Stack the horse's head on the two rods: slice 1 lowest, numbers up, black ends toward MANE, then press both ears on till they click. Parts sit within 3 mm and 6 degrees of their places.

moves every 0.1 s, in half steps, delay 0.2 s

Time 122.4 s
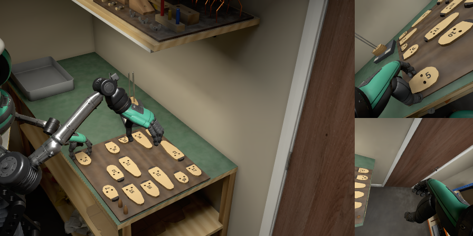C534 R482692509501600500600499505061t515509624i521585626m504585625r488586622l472588609e402685458 L399805624501600501418501443063t515493625i524414626m506416625r490459559l479460553e299749640

L500472500m501499500l501500502
L500466500r500500502
L500470500l500500502
L500478497
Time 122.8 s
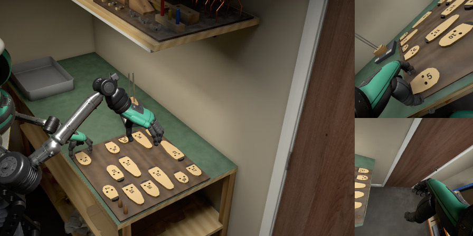C534 R482692509501600500600499505061t515509624i521585626m504585625r488586622l472588609e402685458 L399802624501600501418501443071t515496624i524411626m506410625r490459564l479461557e298748641

L500488497r500500501l500500501
hold
hold
hold
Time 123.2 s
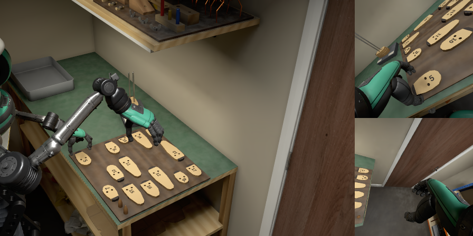C534 R482692509501600500600499505061t515509624i521585626m504585625r488586622l472588609e402685458 L399797624501600501418501443071t515496624i524411626m507410625r490459565l478461559e299748641

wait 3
L500512497500498500500t500498500i500502500m500503500
L503524494501496499500t500495500i500504500m500505500
L503532494501496499500i500504500m500505500
L501530496t500496500i500504500m500505500
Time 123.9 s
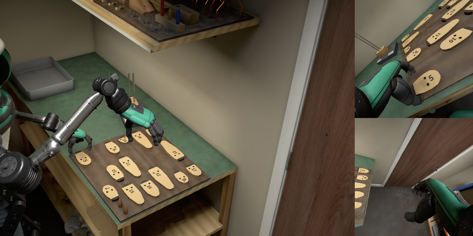C534 R482692509501600500600499505061t515509624i521585626m504585625r488586622l472588609e402685458 L399799623501600501419501442069t515495624i524412626m507412625r490459566l478461559e299749640

L500522500t500496500i500504500m500505500
L500514500t500496500i500505500m500505500
L499508501t500496500i500505500m500505500
Lt500496500i500505500m500505500
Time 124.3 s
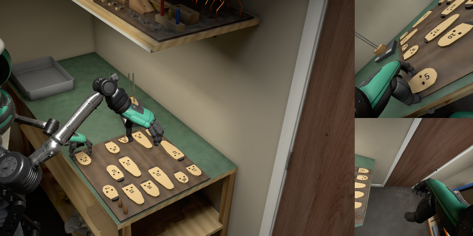C534 R482692509501600500600499505061t515509624i521585626m504585625r488586622l472588609e402685458 L400804623502600501419502441057t515490624i523417626m507418625r490459566l478461559e299749638

Lt500496500i500505500m500505500
Lt500496500i500505500m500505500
Lt500501500i500500499m500505500
Lt501500500i500501500m499500500
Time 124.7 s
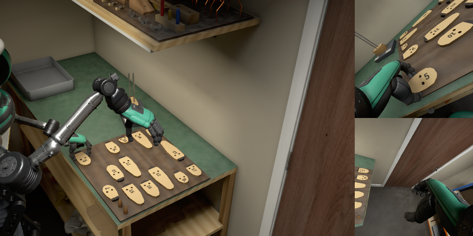C534 R482692509501600500600499505061t515509624i521585626m504585625r488586622l472588609e402685458 L400805623502600501420502441049t515487625i524422626m507424625r490459566l478461559e299749638

Lt501492499i500504499m500502499r500500499
L500496500t501485498i500507499m500504498r500500497l501499498e503498508
L500478500t501481497i499509499m500507498l501499497
L500458500r500500497
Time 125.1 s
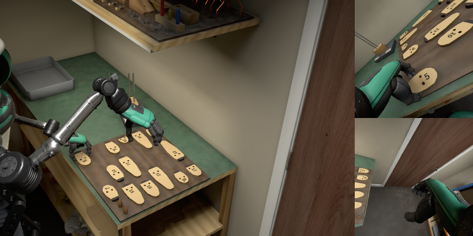C534 R482692509501600500600499505061t515509624i521585626m504585625r488586622l472588609e402685458 L400805623502600501420502441047t515486624i524423625m506426625r490459565l478461559e299749638

L500450500t501482497i499510498m500508498r500500497l501499498
L500454500i499511498l501499498
L500470500r500500497l500500498
hold
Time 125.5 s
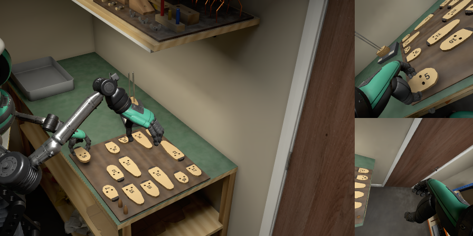C534 R482692509501600500600499505061t515509624i521585626m504585625r488586622l472588609e402685458 L400797623502600501419502441045t515485624i524424625m506426625r490459561l479460556e299749640

L500498500i499510499r500499497l500500498
hold
hold
Lr500499498l500499498
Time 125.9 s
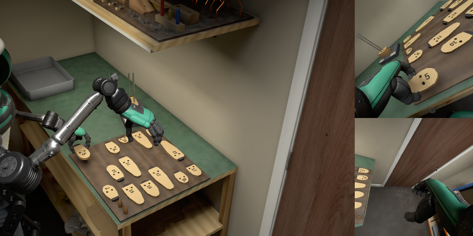C534 R482692509501600500600499505061t515509624i521585626m504585625r488586622l472588609e402685458 L400795623502600501419502441045t515485624i524424625m507427625r490459558l478460553e299749640

L501500499
hold
hold
hold
L505480512499502499500
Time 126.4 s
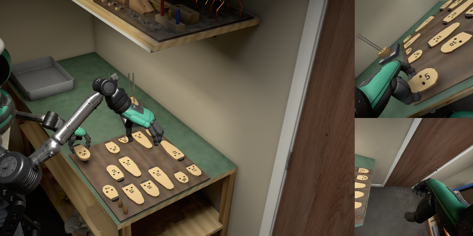C534 R482692509501600500600499505061t515509624i521585626m504585625r488586622l472588609e402685458 L400795623502600502419502441045t515485624i524424626m507427625r490458556l478459551e299749640

L510460531499504499500
L517444556500508500500
L525436574500510500500
L530430586500510500500
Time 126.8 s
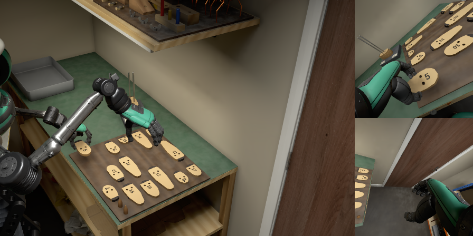C534 R482692509501600500600499505061t515509624i521585626m504585625r488586622l472588609e402685458 L401790627502600501418502442045t515485624i524424626m507427625r490458556l478459551e300748642

L530428589500510500500e525472562
L529428591500510500500
L529430591500510500500
L529430588500510500500
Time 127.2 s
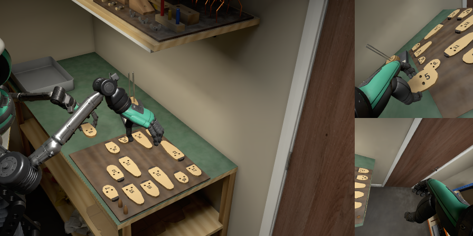C534 R482692509501600500600499505061t515509624i521585626m504585625r488586622l472588609e402686458 L407775645502600501414502449045t515485624i524424626m507427625r490458556l478459551e303744653

L529430588501510501500
L530430589500510500500
L530430589500510500500
L530430589500512500500
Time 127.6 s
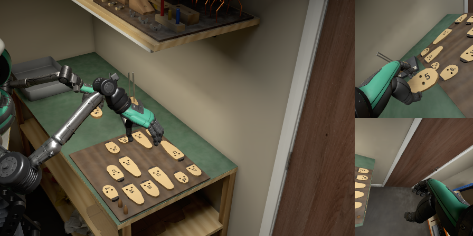C534 R482692509501600500600499505061t515509624i521585626m504585625r488586622l472588609e402686458 L413761663502600501411502455045t515485624i524424626m507427625r490458556l478459551e308737664

L529430588500510500500
L527432586501510499500
L527436581501510499500
L520448564500508500500
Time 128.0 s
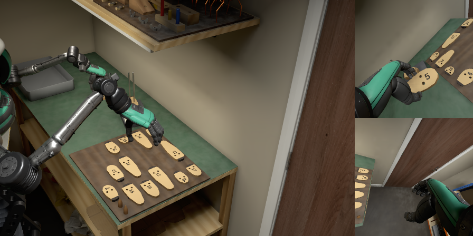C534 R482692510501600500600499505061t515509624i521585626m504585625r488586622l472588609e402686458 L419746682502600500407501462045t515485624i524424626m507427625r490458556l478459551e315730672

L514464545500504500500
L507484522
L502494507
hold
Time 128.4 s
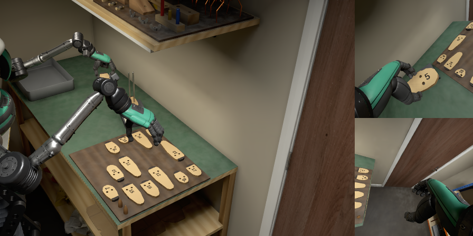C534 R482692510501600500600499505061t515509624i521585626m504585625r488586622l472588609e402686458 L422737694502600500406502467045t515485624i524424626m507427625r490458556l478459551e322723677

hold
R500500500 L500500500
R500508500e500506500 L500508500e499506501
R500520500e500520500 L500522500e499518501
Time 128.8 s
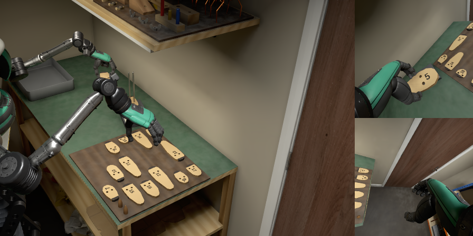C534 R482692509501600500600499505061t515509624i521585626m504585625r488586622l472588609e402686458 L423737695502600500406502467045t515485624i524424626m507427625r490458556l478459551e322723678

R500536500e503536500 L500538500e500534503
R500548500e503546500 L500546500e501546501
R500558500e500552497 L500556500e500552500
R501554501e501550499 L501552499e500550500
